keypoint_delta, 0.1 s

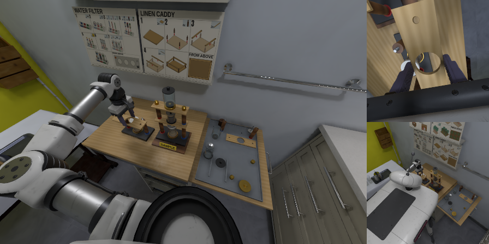R -296 475 460, 2 100 0, -38 0 -93, 58. Base. Head 4 47. Camera 673, 0 73 68, 100 0 0

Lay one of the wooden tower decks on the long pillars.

R482502512496501496500501507 B500500500 E500500
